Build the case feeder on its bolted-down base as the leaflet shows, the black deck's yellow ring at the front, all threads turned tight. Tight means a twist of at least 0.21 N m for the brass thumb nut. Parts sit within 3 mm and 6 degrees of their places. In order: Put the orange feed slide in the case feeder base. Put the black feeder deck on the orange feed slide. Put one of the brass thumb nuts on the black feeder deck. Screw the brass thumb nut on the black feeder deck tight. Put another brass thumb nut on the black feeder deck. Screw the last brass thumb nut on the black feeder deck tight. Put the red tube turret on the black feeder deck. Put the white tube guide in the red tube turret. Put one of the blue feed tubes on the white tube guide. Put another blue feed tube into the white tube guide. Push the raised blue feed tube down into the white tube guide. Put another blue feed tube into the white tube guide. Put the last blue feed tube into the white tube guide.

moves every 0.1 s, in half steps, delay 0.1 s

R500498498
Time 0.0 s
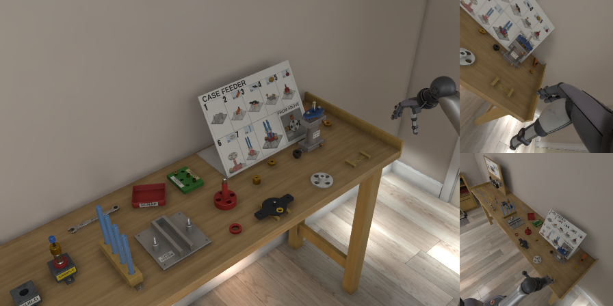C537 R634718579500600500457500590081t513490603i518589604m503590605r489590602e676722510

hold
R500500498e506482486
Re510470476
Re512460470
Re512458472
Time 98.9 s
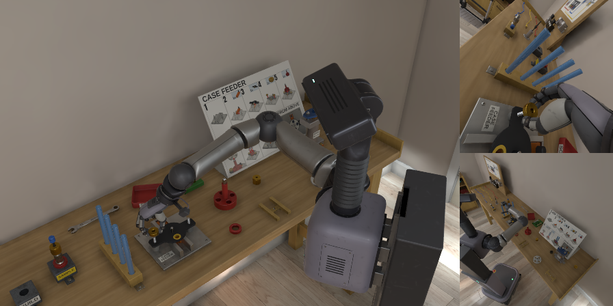C537 R437748493500600500401500486024t513521604i520558606m505558605r492536547e521692539

hold
hold
hold
R500502500
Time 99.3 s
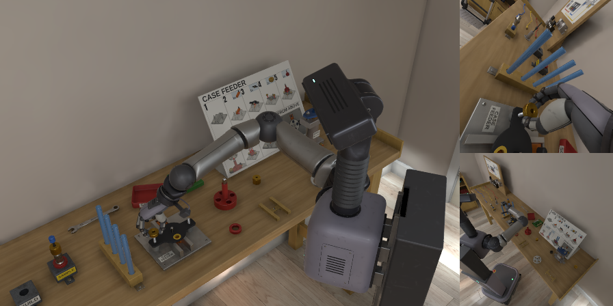C537 R437748493499600500401499485023t512521604i521557605m505557605r492536547e521692540

R500506500
R498510502
R500510500
R500510500
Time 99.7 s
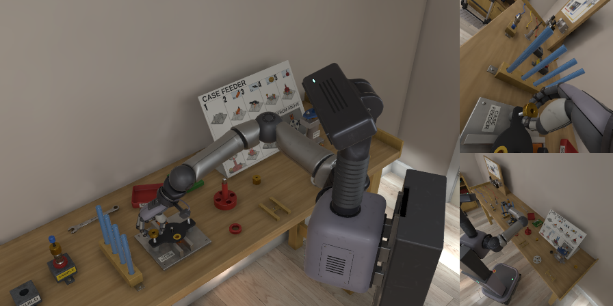C537 R437749493499600500401499485023t512521604i521557605m505557605r492536547e521692540

R502510498
R500510498
R500510498
R500510498
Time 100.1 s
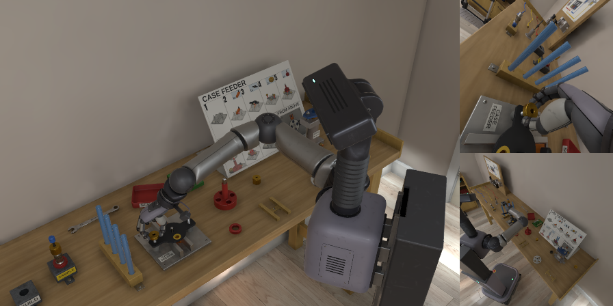C537 R437751493500600500401500485023t512521604i521557605m505557605r492536547e521693540

R502510498
R502510498
R502510498
hold
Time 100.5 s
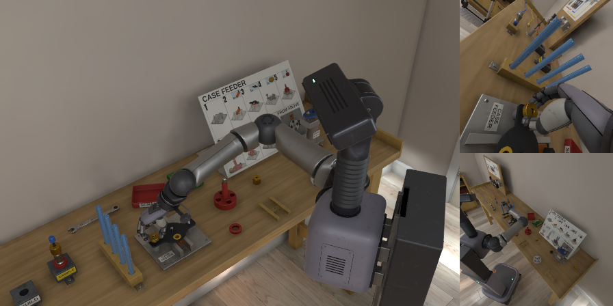C537 R437753494499600500401499485023t512521604i521557605m505557605r492536547e520694539

hold
R502502498
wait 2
R502502498500500498500t501506499i499497499m500497499
Rt501500500i500499500m500499500
Rt500498500i500501500m500501500
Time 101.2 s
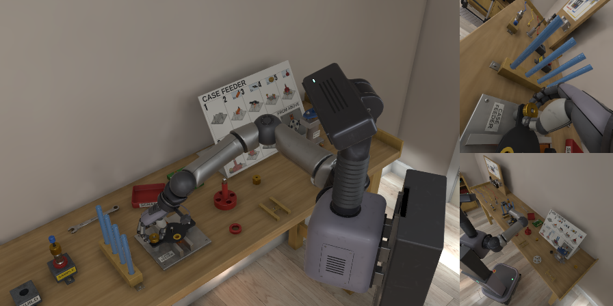C537 R437754493499600500401499485024t512521604i521557605m505558605r492536547e520694539

Rt500497500i500503500m500503500
Rt500496500i500504500m500504500
Rt500493500i500508500m500508500r500499502
Rt500491500i500509500m500509500r500499504
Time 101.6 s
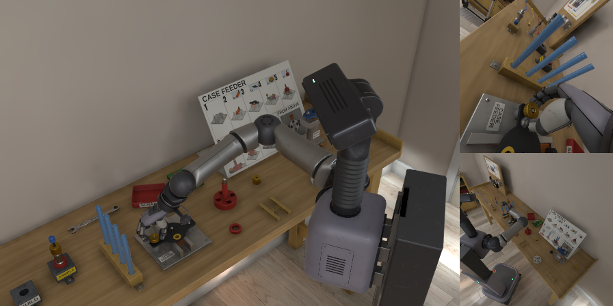C537 R437754493500600500401500485030t512518604i521560605m505561605r492536547e520694539

Rr500499504
Ri499504500r500499505
Rr500499504
R500498498r500499504
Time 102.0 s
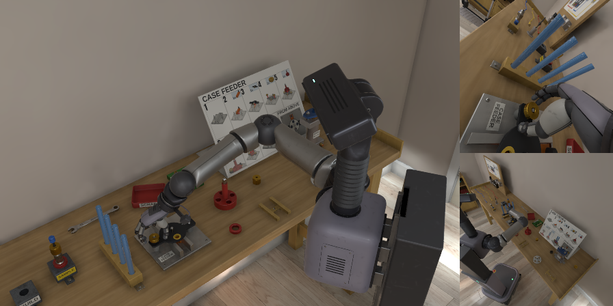C537 R437754493500600500401500485047t512510604i520569605m506569605r492535552e520694539

hold
R488500496
R470502494
R462504488
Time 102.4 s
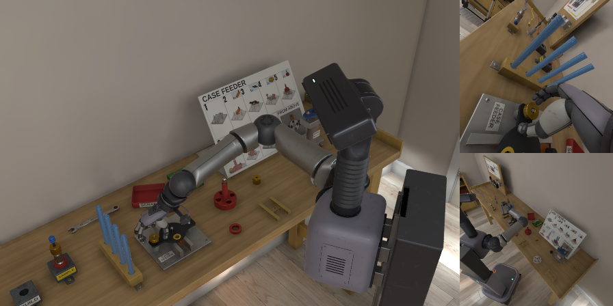C537 R436754493500600500401500485048t512509604i520569605m506570605r492534555e520694539

R468502482e476510476
R478500480e480508480
R478500480t502508500e482512482
R472500486t503512500
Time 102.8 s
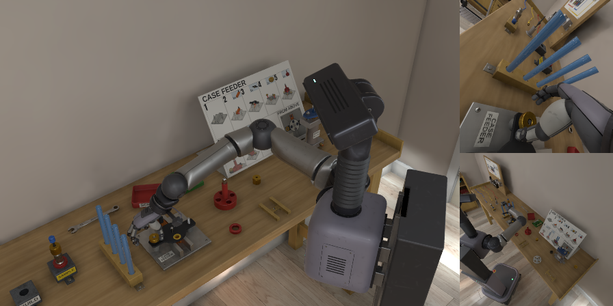C537 R432755492501600500401501485057t511500604i520569605m506570605r492534556e516696535

R468500498t502515500
R472500512t498517500
R480500524t494516500
R494500530t490512500
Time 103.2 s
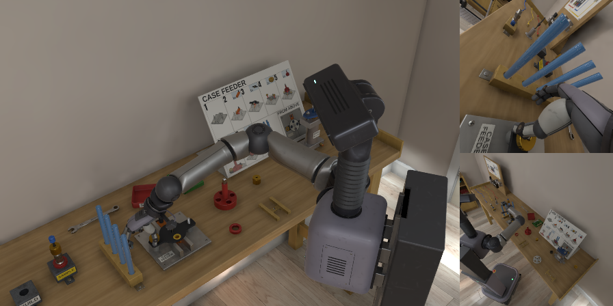C537 R427755489500600500401500485050t522507604i520569605m506570605r492534556e513697532

R508502530
R520502522t489498500
R526502512t491492500
R530502500t493486501
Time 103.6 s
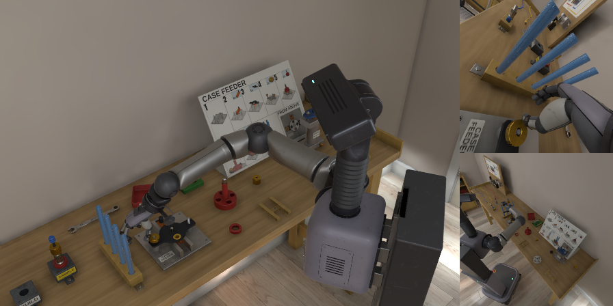C537 R427755494500600500401500485031t514525603i520569605m506570605r492534556e514697534

R528502490t497482501
R522502478t500479501
R510502472t506481501
R498500468t511486501
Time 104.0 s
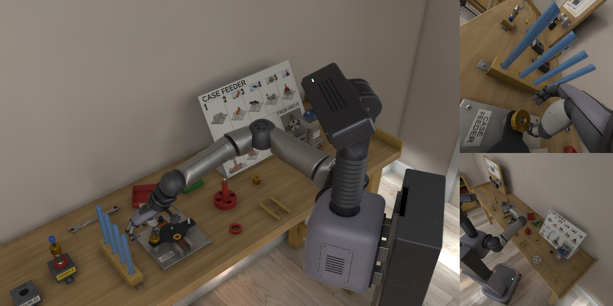C537 R430755494500600500401500485043t501514602i520569605m506570605r492534556e517696536

R486498474t514494502
R478498482t514501502
R474498490t515507502
R472500500t513513501
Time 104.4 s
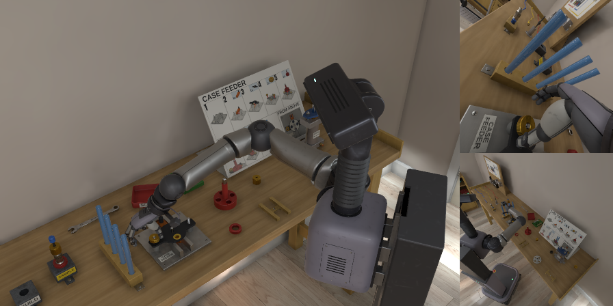C537 R430755491501600500401501485063t507494603i520569605m506570605r492534556e515696534

R476500512t506517501
R488500524t498518500
R504500530t494515500e510510516
R516500526t490511500e514506520
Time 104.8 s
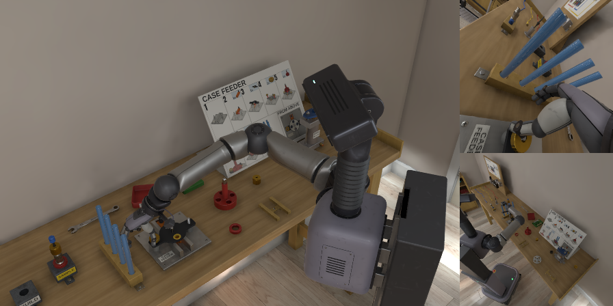C537 R426755491500600500401500485052t527505604i520569605m506570605r492534556e513696532

R524502520t486504500
R526502510t486496501
R526502502t485489502
R522504492t484482503
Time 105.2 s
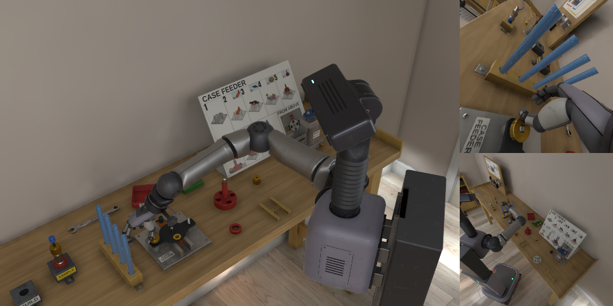C537 R428755493500600500401500485029t524527601i520569605m506570605r492534556e515697535

R516506486t484476503
R506508484t486470503
R496508488t489466502
R488508496t492463500
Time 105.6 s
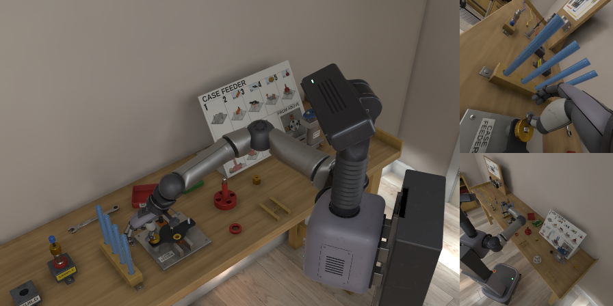C537 R429754490500600500401499485028t511529601i520569605m506570605r492534556e515696535

R486508506t495462498
R490510516t497464497
R498510526t498467496
R508510530t500470495
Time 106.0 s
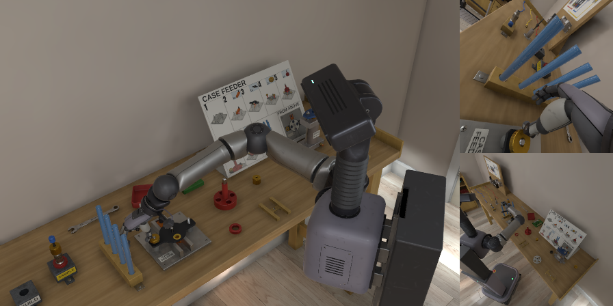C537 R425754489500600500401500485043t508514604i520569605m506570605r492534556e513696532

R520512530t499474495
R530512526t497476496
R538512520t495477496
R540512510t495476497
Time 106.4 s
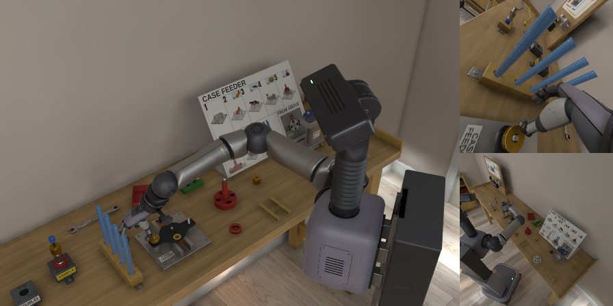C537 R425753493500600500401500485041t515516604i520569605m506570605r492534556e514696533

R538510496t497477498e514502516
R528508480t505482498e504506506
R508500472t507495499
R496502478t504508502
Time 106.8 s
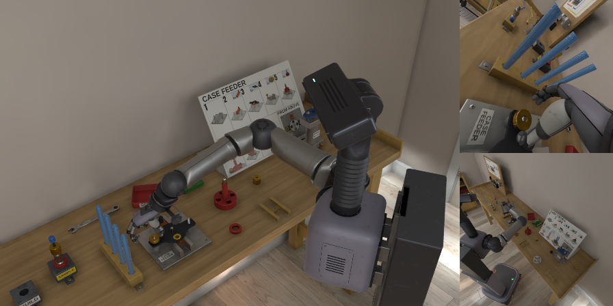C537 R431755494500600500401500485059t509498602i520569605m505570605r492534556e517696536

R496500486t502511503
Rt501513503
Rt502516501
Rt502516500
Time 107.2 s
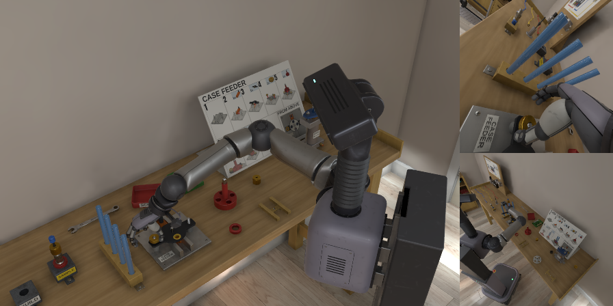C537 R431755491500600500401500485058t512499604i520569605m505570605r492534556e516696535

Rt501517500
Rt499517500
R486500498t498517499
R478500498t496516499
